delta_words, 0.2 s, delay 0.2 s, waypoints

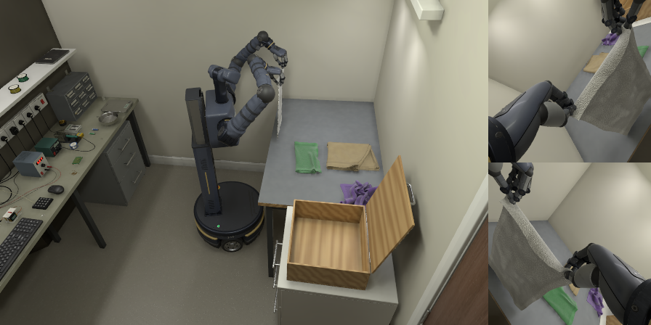R 130 1108 1940, 21 98 -4, 95 -20 23, 0, tips 15 48 123, 20 62 125, 3 61 125, -13 56 122, -28 58 109. L 173 1119 2173, 21 98 -4, -80 19 57, 0, tips 16 -52 119, 22 -55 126, 4 -54 126, -13 -47 122, -27 -49 110. Base. Camera 1517, -4 67 74, 100 7 0

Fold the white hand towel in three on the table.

R right 31 down 39 near 7 ccw 1 tipleft 1t505533479i499480492m501489495l500500500 L right 31 down 39 near 6 ccw 1t503478487i498522490m501513493r500499499l500500500 B500500501
